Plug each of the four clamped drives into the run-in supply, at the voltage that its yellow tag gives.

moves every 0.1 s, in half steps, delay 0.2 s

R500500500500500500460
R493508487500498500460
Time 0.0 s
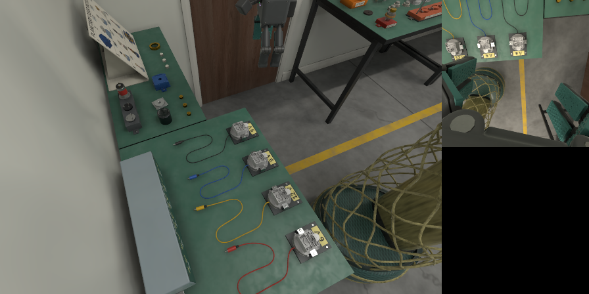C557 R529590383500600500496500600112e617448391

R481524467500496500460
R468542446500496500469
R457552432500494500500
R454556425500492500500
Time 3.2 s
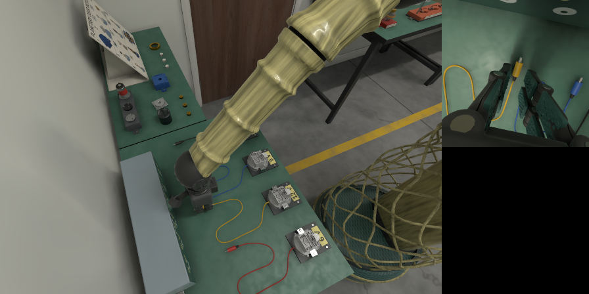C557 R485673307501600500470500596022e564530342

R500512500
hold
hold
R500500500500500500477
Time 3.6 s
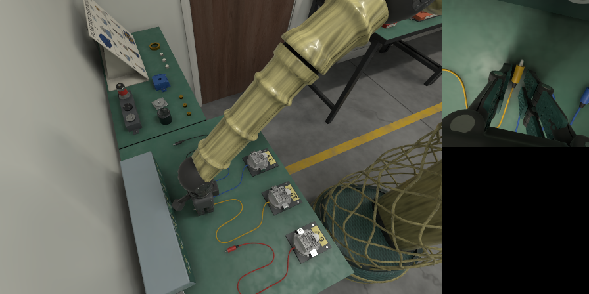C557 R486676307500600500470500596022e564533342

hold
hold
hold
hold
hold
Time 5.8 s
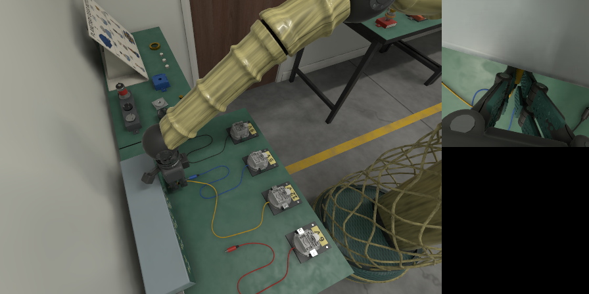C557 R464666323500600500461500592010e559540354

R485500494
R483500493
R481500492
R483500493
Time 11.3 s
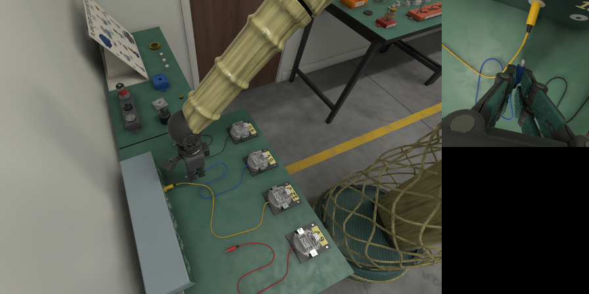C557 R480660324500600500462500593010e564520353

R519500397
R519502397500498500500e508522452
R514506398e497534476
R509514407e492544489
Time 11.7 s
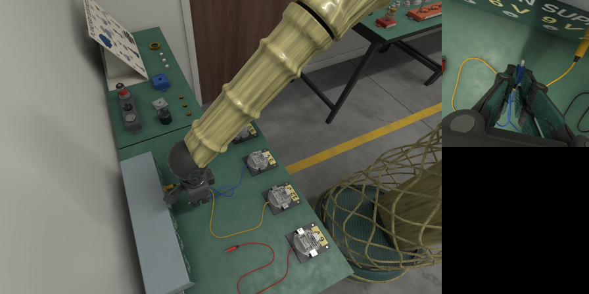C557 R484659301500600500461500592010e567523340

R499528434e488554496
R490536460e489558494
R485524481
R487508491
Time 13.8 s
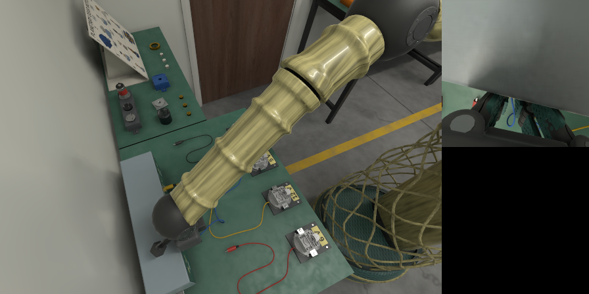C557 R478666280501600500461500592010e564544335

hold
hold
R504498502500500500512
hold
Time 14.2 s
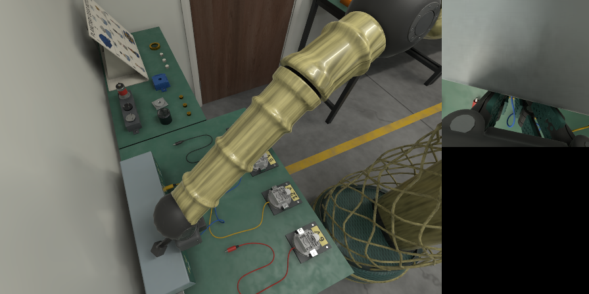C557 R478666280500600500461500592010e564543336

hold
hold
hold
hold
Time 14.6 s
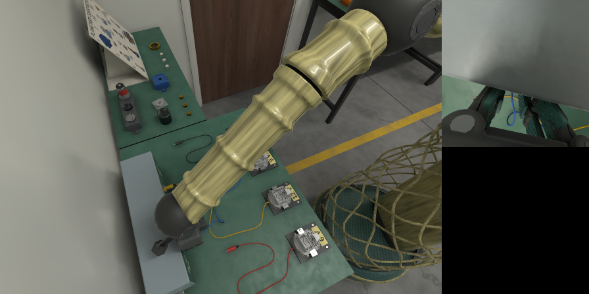C557 R479666280500600500461500592022e564543336

R509486500
R521472500
R540468494500502500500e508442507
R559476484500504500500e505444512
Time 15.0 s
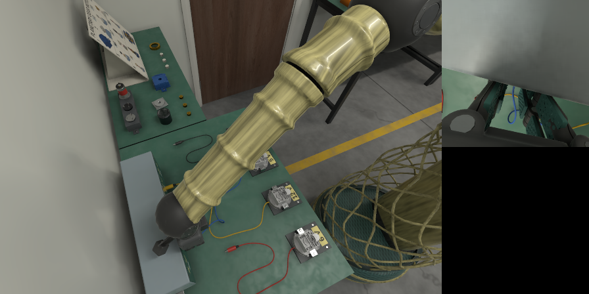C557 R480663280500600500461500592022e565538336

R566486474501504498500e509452509
R566496470501504498500e507466504
R556502471e508476498
R543502480500502500500e504484500
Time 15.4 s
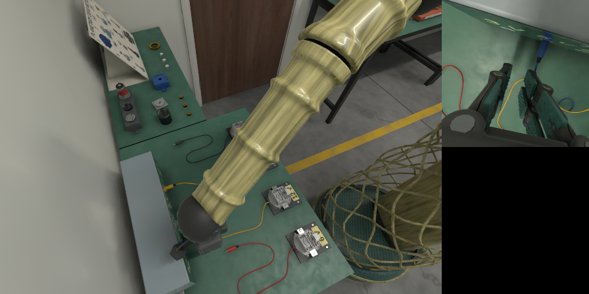C557 R494660275500600500464500593022e566527338

R524500490e500494504
hold
hold
hold
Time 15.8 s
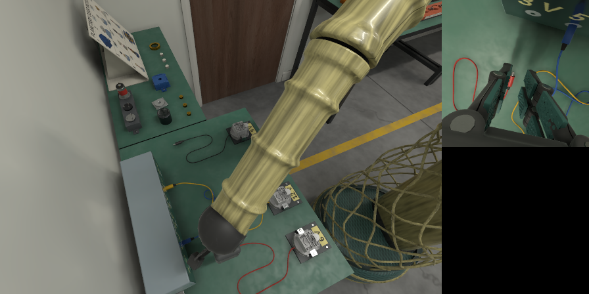C557 R500660273499600500465499594022e567525338

R514512503
R529526509
R539542512
R543550514
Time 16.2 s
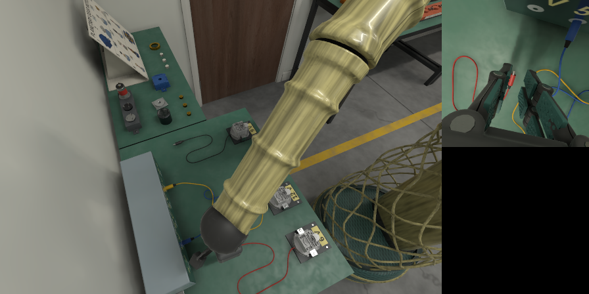C557 R502662273500600500465500594022e567525338

R533552511e492520507
R519544508e484532517
R507534504e489528512
R502522501e496518500
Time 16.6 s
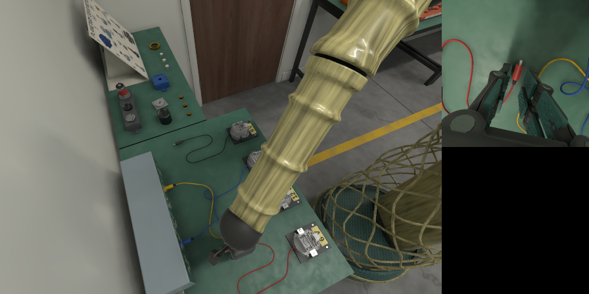C557 R510673276500600500465500594022e566528339

R501508498
R503502499
hold
hold
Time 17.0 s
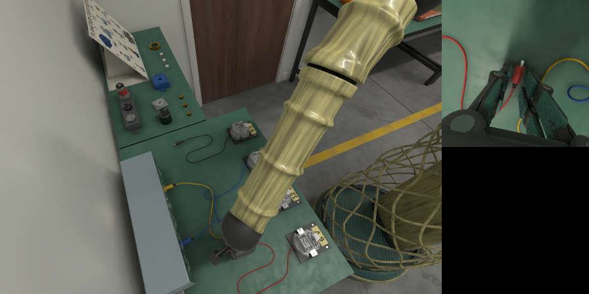C557 R510676276500600500465500594022e565531339

R502502501500500500477
hold
hold
hold
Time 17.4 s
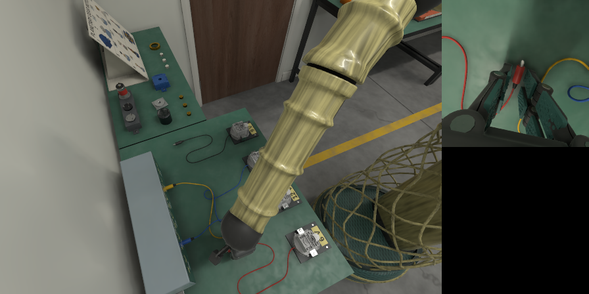C557 R510676276500600500465500594011e565531339

hold
hold
R500478500
R497454501
R489430508
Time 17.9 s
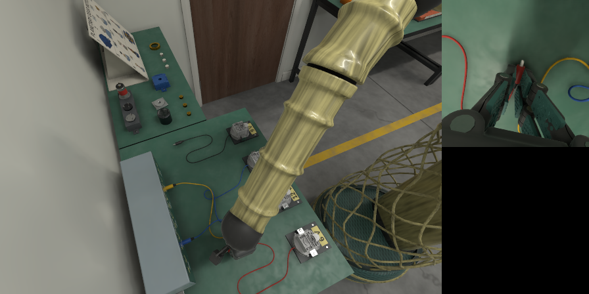C557 R511675276500600500465500594010e565529339

R477424517501498498500
R452442533
R433472548498498499500e481512551
R422490556498496499500e476530553
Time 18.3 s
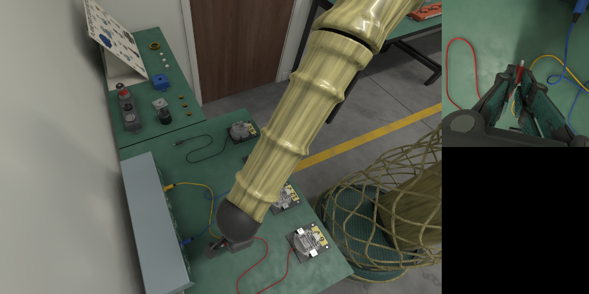C557 R505660280500600501464499593010e566521344

R420498557e479538543
R421506550e480548533
R427516543501498503500
R442528528
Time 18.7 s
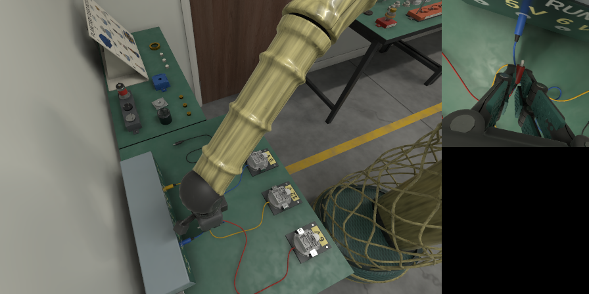C557 R487660292501600500462501593010e561530355

R460534510501498503500
R476524498
R485506494
R493498496500500500500
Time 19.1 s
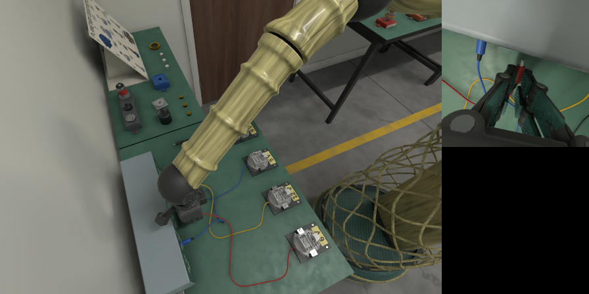C557 R477666296500600500461500592010e559541354

R499500497
hold
hold
hold
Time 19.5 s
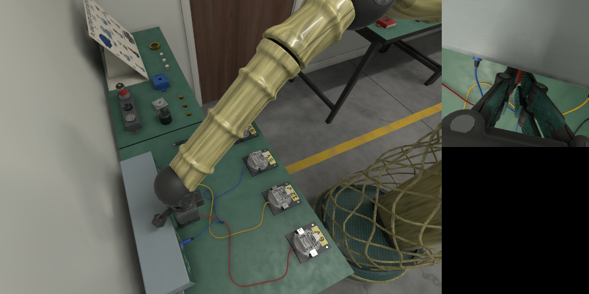C557 R476666295500600500461500592010e559542354

hold
R496500500
R490500497
R488498493
R486498492
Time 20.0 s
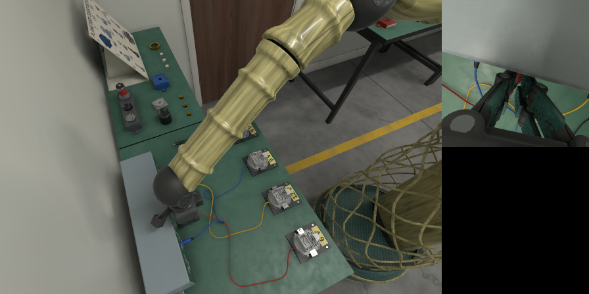C557 R475666295500600500461500592010e559543353

R483498493
R481500492
R484500491
hold
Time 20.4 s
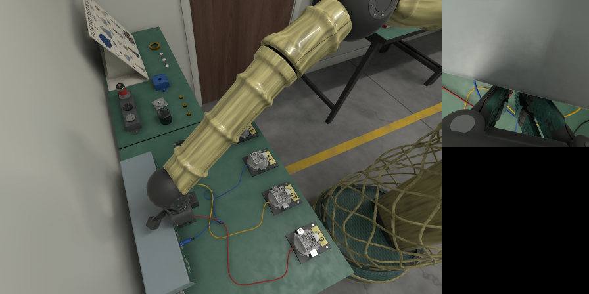C557 R473665294501600500461500592010e559547351

R493500496
hold
hold
R498500499
R502500501
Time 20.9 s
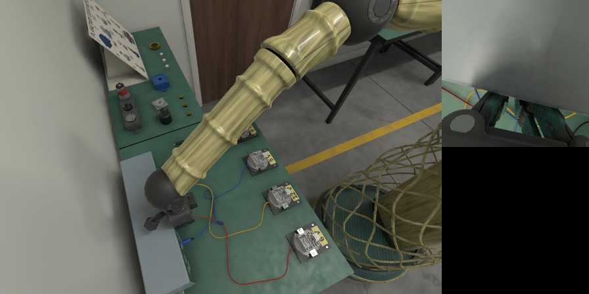C557 R472666294501600501461500592010e559548351

R504500500
hold
hold
R503498499500500500512
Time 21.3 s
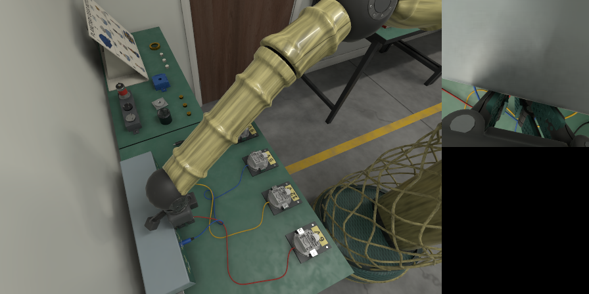C557 R472666294500600500461500592010e559546352

hold
hold
hold
hold
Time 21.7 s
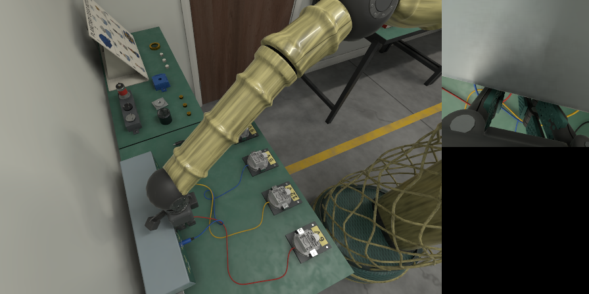C557 R472665294500600500461500592022e559546352

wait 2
R507482508
R510466524
R499464552
R485478578500498500500e492478561
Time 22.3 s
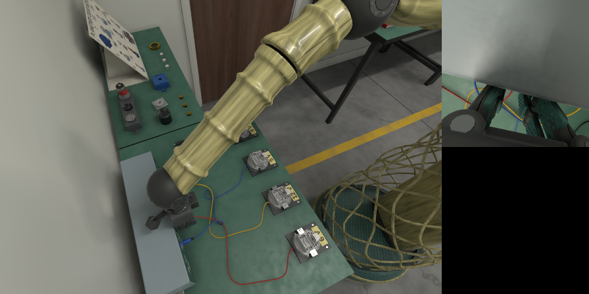C557 R473663295500600500461500592022e559540354

R472492594e489496567
R467502600499496497500
R467500600
R468498598500498500500
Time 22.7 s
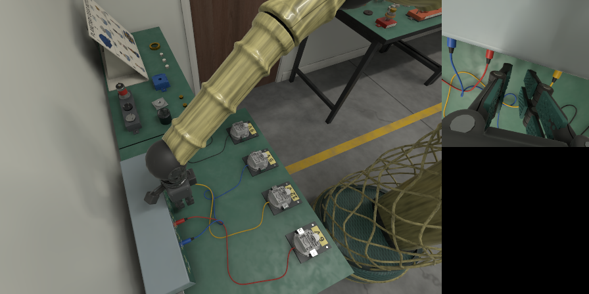C557 R469659313500600500460500592022e557538368

R468500598502496501500
R465502599
R465500599500498500500
R468500598500496500500e499522556
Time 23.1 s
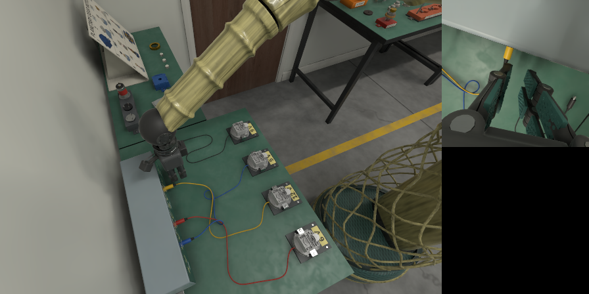C557 R462659335500600500457500590022e556540379

R468500597
R469500592500498500500
R474500574500498500500
R482500554
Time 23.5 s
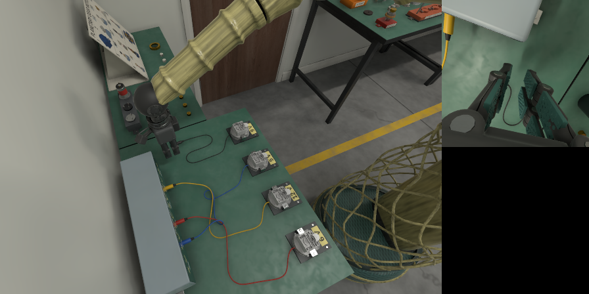C557 R454659357500600500455500590022e556546390

R491498529502498501500
hold
hold
R499500497
